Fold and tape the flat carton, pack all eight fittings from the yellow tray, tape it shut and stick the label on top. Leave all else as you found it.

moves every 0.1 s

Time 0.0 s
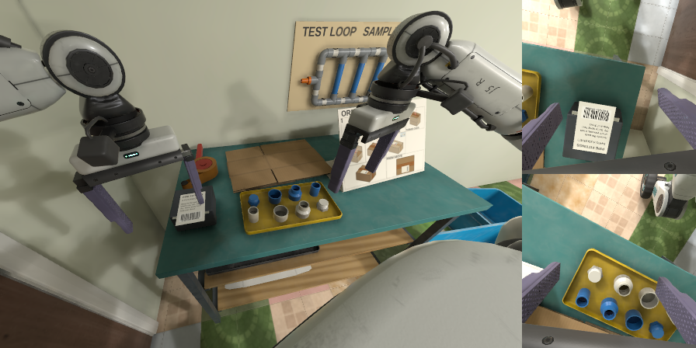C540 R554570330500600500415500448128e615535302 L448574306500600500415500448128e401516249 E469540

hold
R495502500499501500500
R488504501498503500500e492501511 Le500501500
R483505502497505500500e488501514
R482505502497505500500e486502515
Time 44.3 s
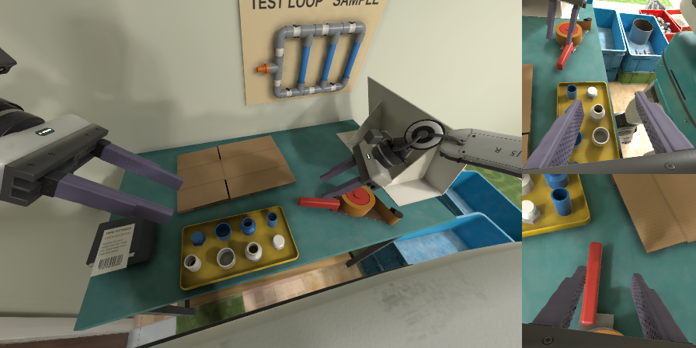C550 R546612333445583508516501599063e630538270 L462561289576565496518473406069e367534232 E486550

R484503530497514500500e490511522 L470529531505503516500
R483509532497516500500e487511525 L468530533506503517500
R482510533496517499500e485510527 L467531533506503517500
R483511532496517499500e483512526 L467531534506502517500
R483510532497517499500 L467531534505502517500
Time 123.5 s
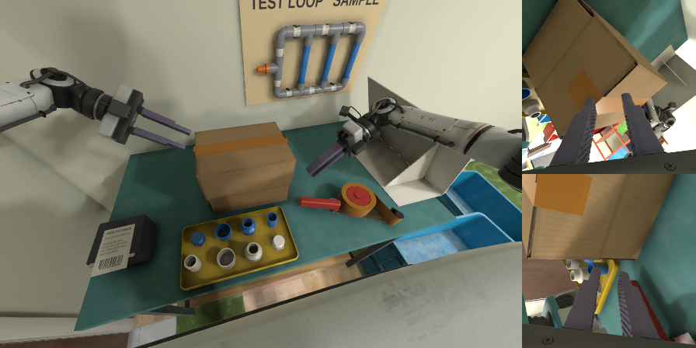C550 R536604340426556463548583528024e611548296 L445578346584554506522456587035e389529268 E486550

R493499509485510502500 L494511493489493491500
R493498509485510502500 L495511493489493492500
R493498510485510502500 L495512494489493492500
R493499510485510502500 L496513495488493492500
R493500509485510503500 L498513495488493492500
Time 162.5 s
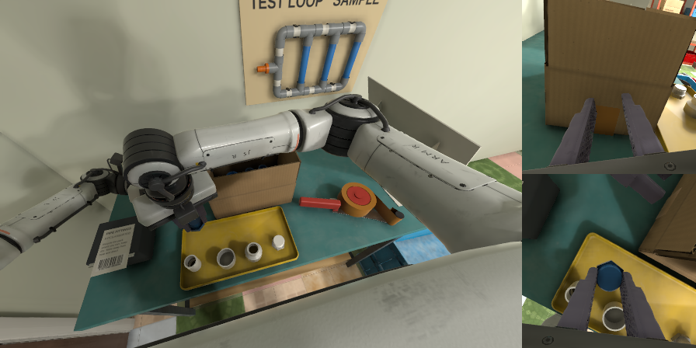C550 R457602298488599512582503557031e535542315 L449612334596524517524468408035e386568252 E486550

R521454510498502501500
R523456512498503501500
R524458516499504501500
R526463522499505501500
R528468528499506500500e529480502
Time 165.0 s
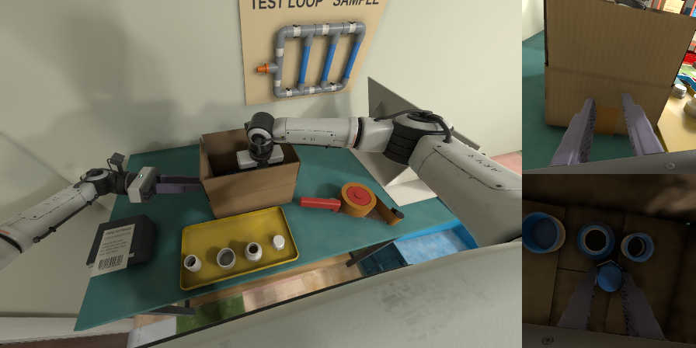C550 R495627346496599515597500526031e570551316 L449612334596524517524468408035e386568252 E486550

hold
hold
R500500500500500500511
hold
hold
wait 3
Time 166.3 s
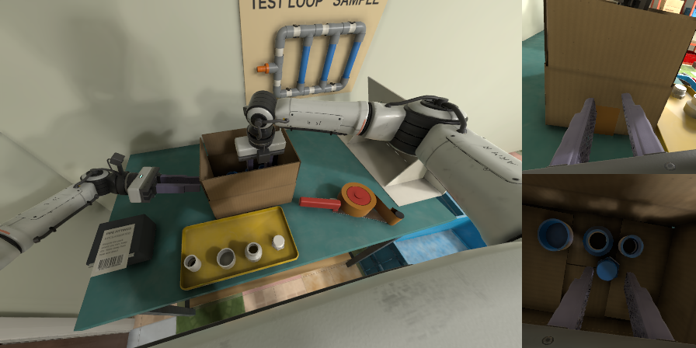C550 R495612346496599515597500526042e571545317 L449612334596524517524468408035e386568252 E486550

R500449500
R500448500e500473502
R500449500e498472502
R502451495500499500508
R505455486500496500500
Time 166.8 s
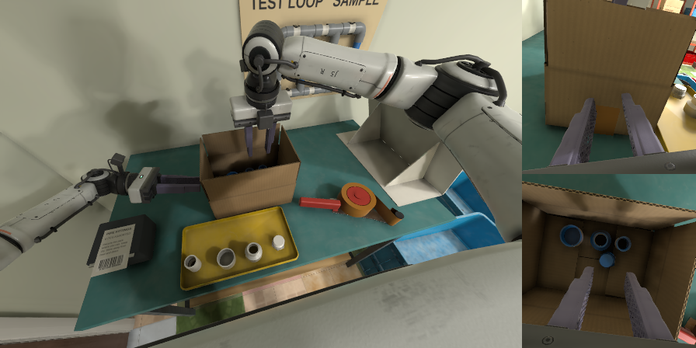C550 R496584345495599515596500528042e571532318 L449612334596524517524468408035e386568252 E486550

R509466474501492500500
R513482461501489501500
R515495454501487501500
R516503452500485501500
R515511452500484500500
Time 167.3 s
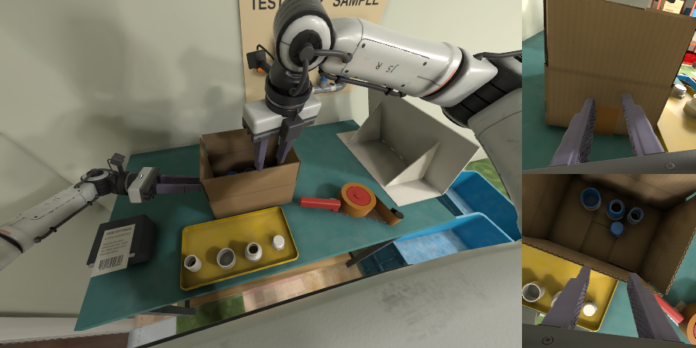C550 R504578322490598516587501549050e582529315 L449612334596524517524468408035e386568252 E486550

R513520455500483500500
R510529459499482499500
R509536464498482499500
R507541469498482499500
R505544473499482498500e507521496
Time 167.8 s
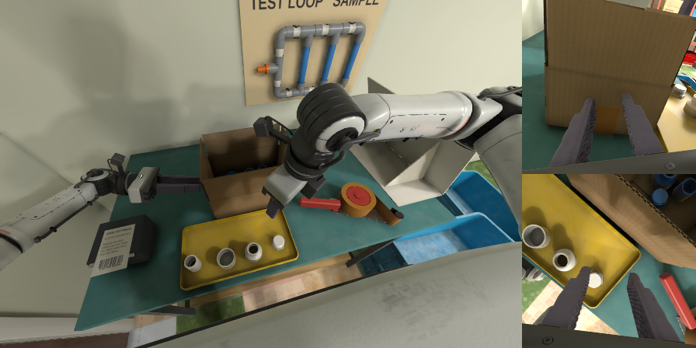C550 R509596303486598512566500576050e591538312 L449612334596524517524468408035e386568252 E486550

R504546475499483498500e504522496
R504546476498483499500e504524494
R503535482499487499500e502519496
R502516491e501507499
R500503498500499500500
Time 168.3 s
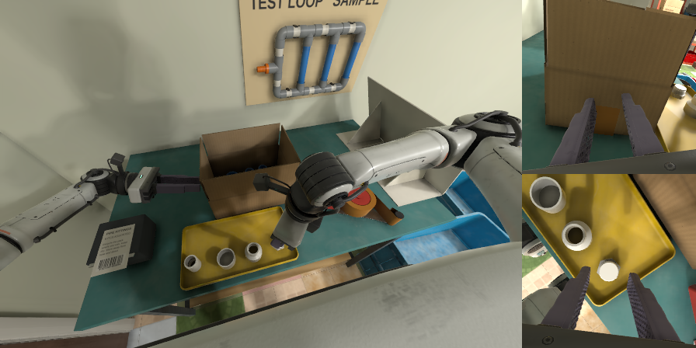C550 R511613294486599508548499588050e592547310 L449612334596524517524468408035e386568252 E486550

hold
hold
R500500500
R500502500
R501513500
R502525500
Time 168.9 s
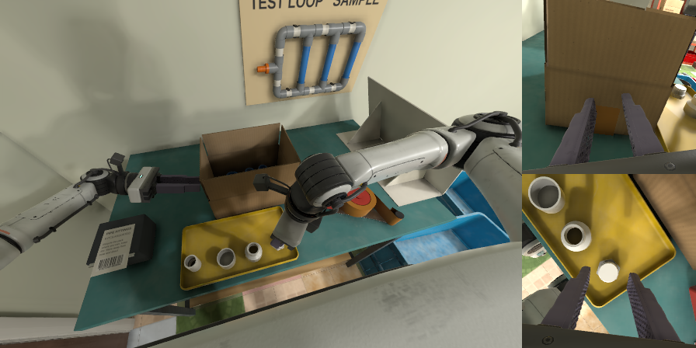C550 R511615294486599508548500588050e592548310 L449612334596524517524468408035e386568252 E486550

R502529499500499500500
R501526499
R501520500
R500514500
R500508500
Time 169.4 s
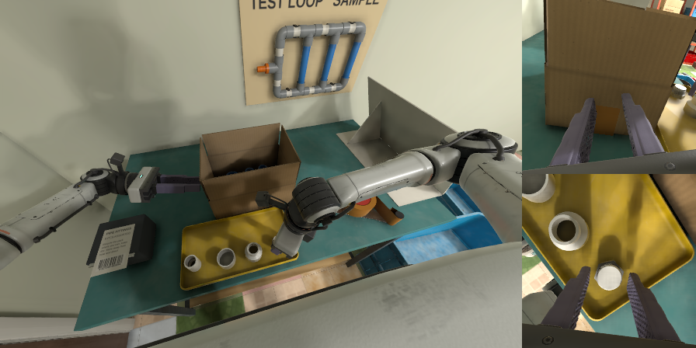C550 R511628294486599508547500588050e593555307 L449612334596524517524468408035e386568252 E486550

hold
hold
R500499500500500500460
R500500500500500500460
R500500500500500500460
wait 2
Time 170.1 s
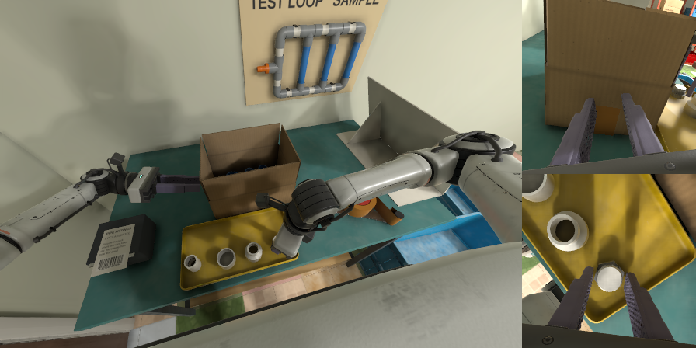C550 R511629294486599508547500588032e593555307 L449612334596524517524468408035e386568252 E486550

R500500500500500500468
R500497500
R500483500
R500468501
R498461503499502501500
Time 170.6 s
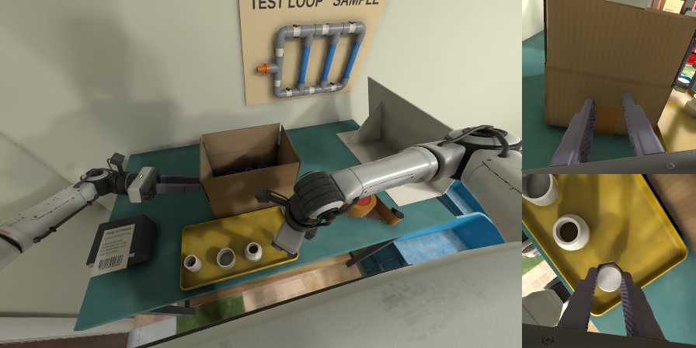C550 R511621294486599508547500588031e593552308 L449612334596524517524468408035e386568252 E486550

R496459506499505501500e498478506
R492457511499508502500e496475507
R488454515498510503500
R487453518498512504500
R487454520498513505500
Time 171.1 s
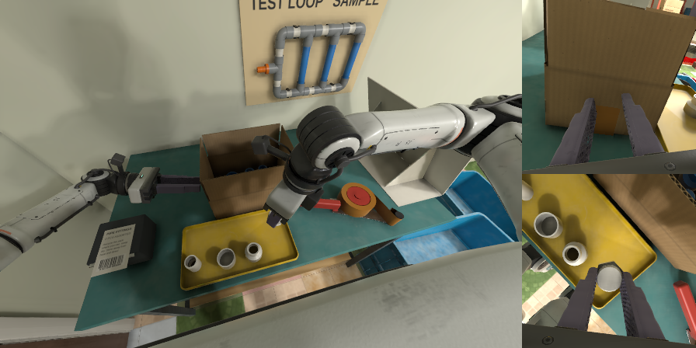C550 R506597300482598508561505579031e591540311 L449612334596524517524468408035e386569252 E486550

R485456522499514504500
R483458525499515503500
R480464530499516501500
R478470536499517500500
R476479540500517498500
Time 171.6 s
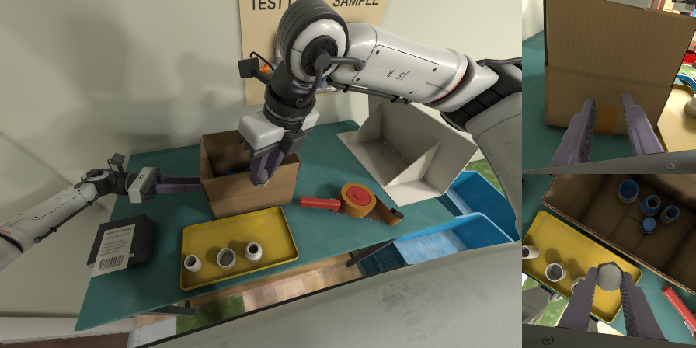C550 R496576315481598510581510558031e581530315 L449612334596524517524468408035e386568252 E486550

R475488542501517497500
R475496544501516496500
R475504544501515495500
R478517539502514495500
R483531530502511496500
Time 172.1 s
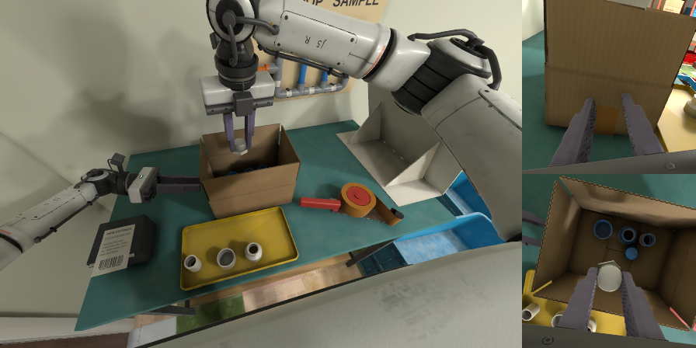C550 R483575338494599513595502532031e560526318 L449612334596524517524468408035e386568252 E486550

R490543518502506498500
R496550507
R500553501
R501553500
R501553500e502522499
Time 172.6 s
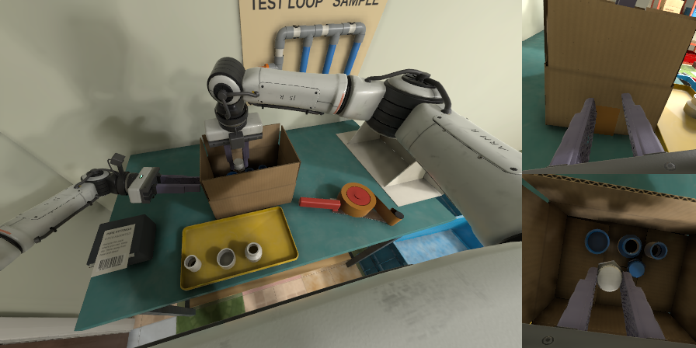C550 R480602342496599515596500527031e557538319 L449612334596524517524468408035e386568252 E486550

R500551500
R500545500
R500538500
R500530500
R500521500
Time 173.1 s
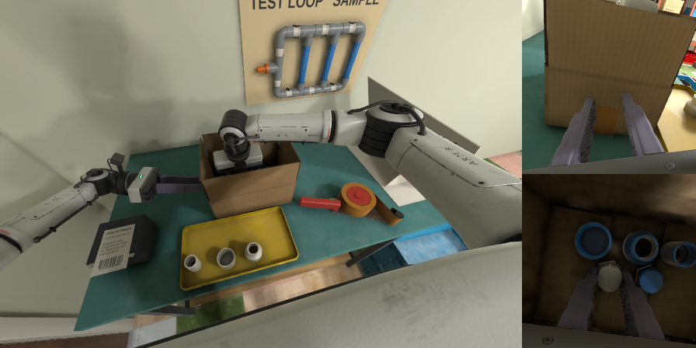C550 R480625343496599515596500527031e556548317 L449612334596524517524468408035e386568252 E486550

R500511499
hold
hold
hold
R500500500499500500511
hold
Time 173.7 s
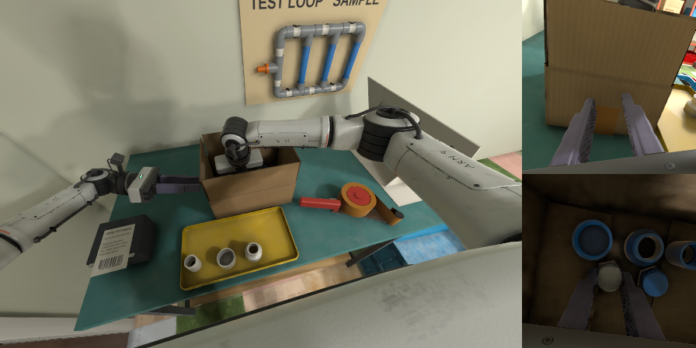C550 R480627342496599515596500527031e556550317 L449612334596524517524468408035e386568252 E486550

hold
hold
hold
hold
R500494500
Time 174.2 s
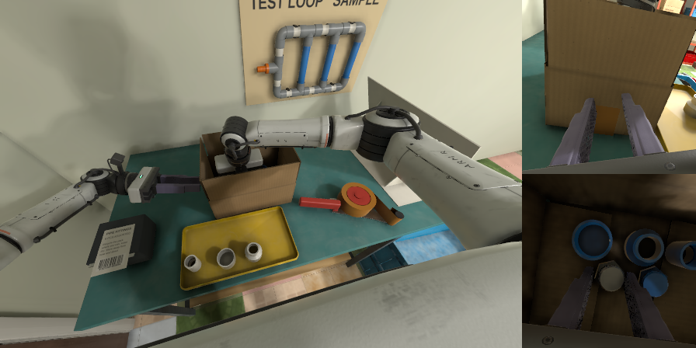C550 R480627342496599515596500527042e556550317 L449612334596524517524468408035e386568252 E486550

R500483500
R500470501
R500459500
R500452500
R500450500
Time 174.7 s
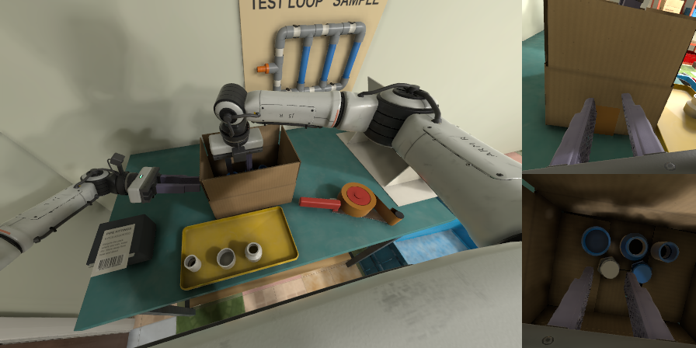C550 R480607342496599515596500527042e557541318 L449612334596524517524468408035e386568252 E486550

R500450500
R500450500
R501451495501499500509
R502454488501497500500
R504464476502495501500
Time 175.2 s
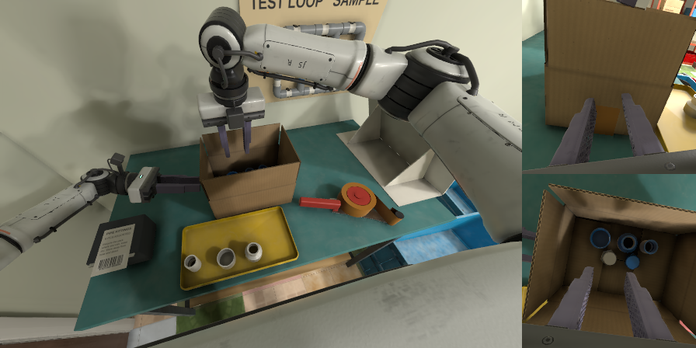C550 R481580339495598516596500530042e558528319 L449612334596524517524468408035e386568252 E486550

R505479463503491501500
R507492455504489501500
R507500452503488501500
R508509452501488500500
R508518453498488499500
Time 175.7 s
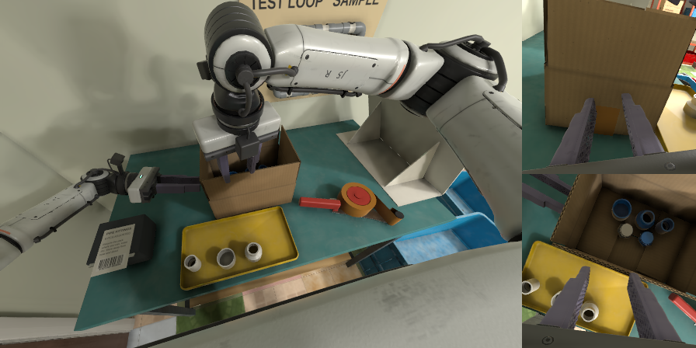C550 R485579314489597520587500549051e564526318 L449612334596524517524468408035e386568252 E486550

R509527456496488497500
R509534460493488495500
R508539464491488493500
R509542468490489492500
R509543470490490492500e492521500
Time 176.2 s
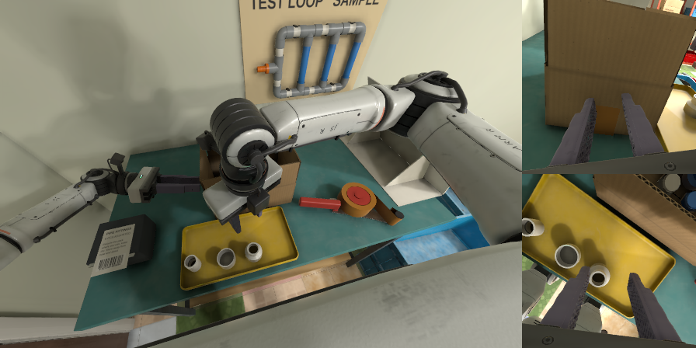C550 R490599294497600505574499567051e562536319 L449612334596524517524468408035e386568252 E486550

R509543471490490492500
R507533478493492494500
R503515490
R501503498499500500500
hold
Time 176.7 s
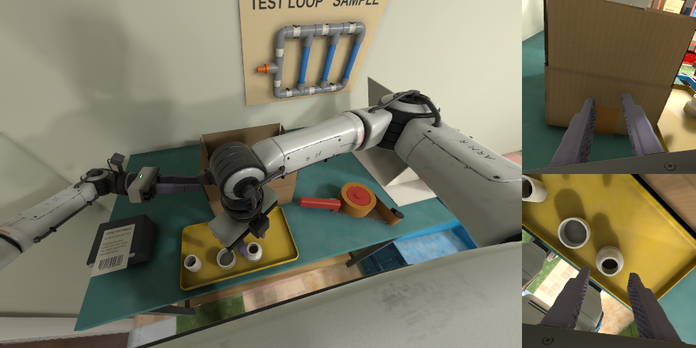C550 R493610287504600497568500573051e559543318 L449612334596524517524468408035e386568252 E486550

hold
R500513500
R501526500
R502529500
R501526500
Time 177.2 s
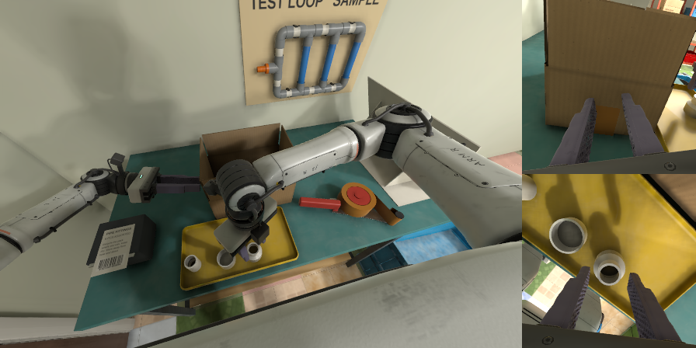C550 R493620286504600496568500573051e560548317 L449612334596524517524468408035e386568252 E486550

R501520500
R500514500
R500508500
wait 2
R500499500500500500460
R500499500500500500460
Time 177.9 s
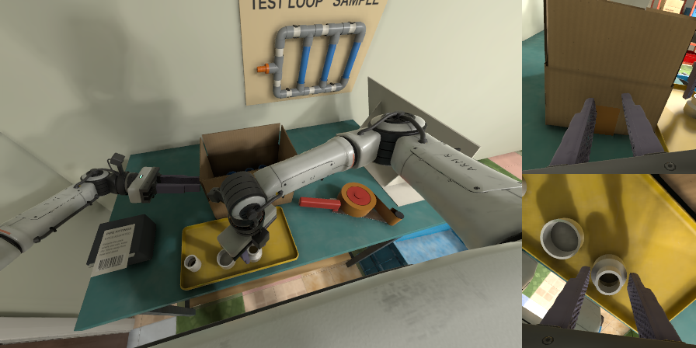C550 R493626287504600497568500573051e560551317 L449612334596524517524468408035e386568252 E486550

R500500500500500500460
hold
hold
R501502499500500500466
R501501500
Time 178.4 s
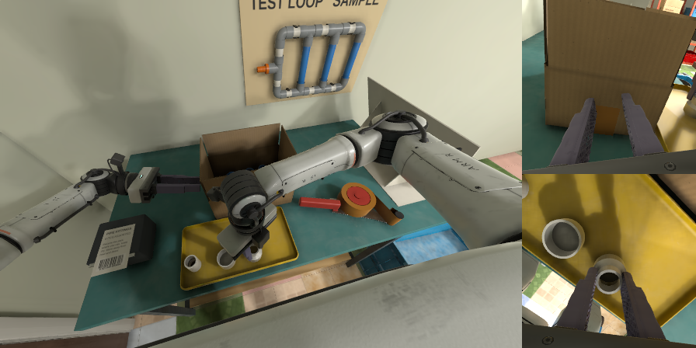C550 R493625287503600497568500573032e560551317 L449612334596524517524468408035e386568252 E486550

R501486500
R501469501
R502460505501502500500
R504458510501504500500
R506457517502506501500
